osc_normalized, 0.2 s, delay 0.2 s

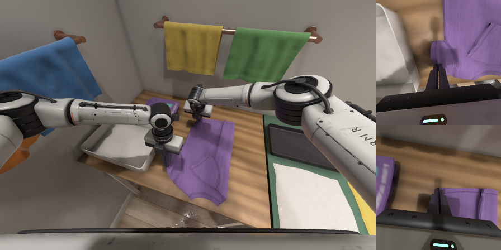R 645 -64 801, 40 -12 -91, -30 -96 -1, 4. L 373 90 815, -13 4 -99, -29 -96 0, 4. Base. Head 0 50. Camera 147 0 1336, 64 0 -77, 0 -100 0

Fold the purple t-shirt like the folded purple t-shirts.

[-0.005, -0.028, 0.035, 0.024, -0.002, 0.001, 1.00, -0.021, -0.076, 0.083, -0.014, -0.016, 0.000, 0.96, 0.000, 0.000, 0.000, 0.000, 0.000]
